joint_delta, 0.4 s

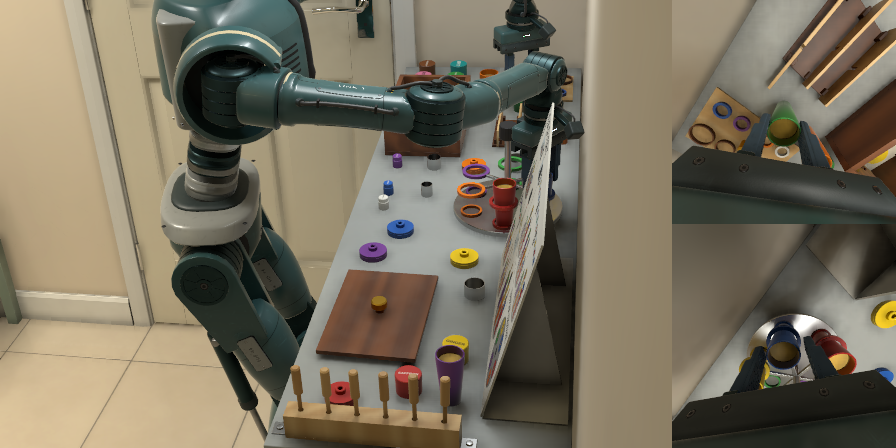R joints 84 15 -94 66 -93 82 -80, 553 -71 87, 0 1 -100, -75 -66 0, 54. L joints 83 40 -94 47 -88 80 -68, 592 401 76, 0 0 -100, -96 -28 0, 39. Torso joints 454. Base. Camera 251 -1705 1009, -4 86 -52, 100 -1 -8

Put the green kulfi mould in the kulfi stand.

R520513509523510520511500 L529512503522499530510490 B500500500
